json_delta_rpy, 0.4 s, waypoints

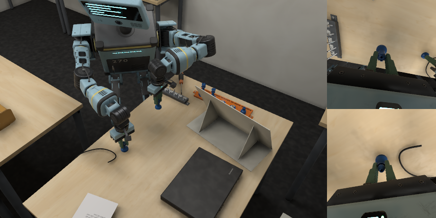R 675 -70 780, 0 0 -100, 52 -85 0, 20. L 505 128 897, 0 0 -100, 71 -71 -1, 22. Base. Camera 1614 -23 1898, -72 12 -69, 16 99 0

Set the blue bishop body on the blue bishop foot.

{"right": {"position": {"x": -0.2, "y": -1.0, "z": 17.0}, "grip": 0.00}, "left": {"grip": 0.01}, "base": {"forward": -0.1, "left": 0.1, "turn_left": 0.0}}
